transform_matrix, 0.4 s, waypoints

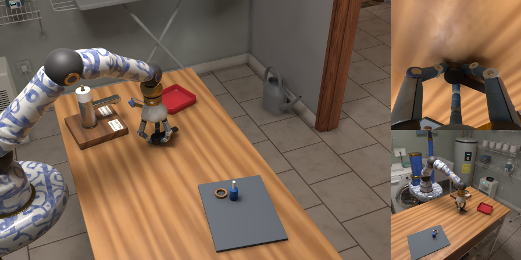R 558 97 865, 0 0 -100, 99 14 0, 29, tips 0 -25 145, 17 11 144, -19 12 145. Base. Camera 238 -1134 1847, 28 75 -60, 93 -38 -3
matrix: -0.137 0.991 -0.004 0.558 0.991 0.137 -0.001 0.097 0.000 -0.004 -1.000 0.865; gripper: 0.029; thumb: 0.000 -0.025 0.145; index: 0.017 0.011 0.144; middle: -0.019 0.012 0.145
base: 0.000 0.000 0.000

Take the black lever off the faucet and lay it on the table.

matrix: -0.143 0.990 -0.001 0.558 0.990 0.143 -0.009 0.097 -0.009 -0.002 -1.000 0.852; gripper: 0.015; thumb: 0.000 -0.022 0.144; index: 0.013 0.008 0.143; middle: -0.014 0.008 0.143
